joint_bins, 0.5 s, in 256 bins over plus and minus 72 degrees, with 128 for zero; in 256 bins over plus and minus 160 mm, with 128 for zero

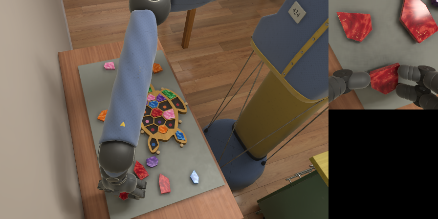R joints 88 -2 -112 61 -69 11 5, 870 154 900, -2 2 -100, -86 51 3, 38, tips 0 -30 159, 15 30 160, -15 30 160. Torso joints 825. Camera 886 384 1813, -28 -46 -84, -91 42 8

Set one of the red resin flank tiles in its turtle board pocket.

139 142 118 163 137 126 77 38 128 128 128 128 128 128 128 128 128 130
